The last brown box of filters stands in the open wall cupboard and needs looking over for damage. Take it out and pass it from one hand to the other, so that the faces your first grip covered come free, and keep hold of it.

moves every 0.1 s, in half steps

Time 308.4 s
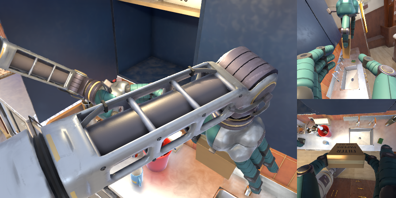C536 R553625359516592537578510439114t500426732i537638727m500569735r463625732e443561272 L510625389586515452450539423093t500562731i537440734m500441734r463440734e375544364

done
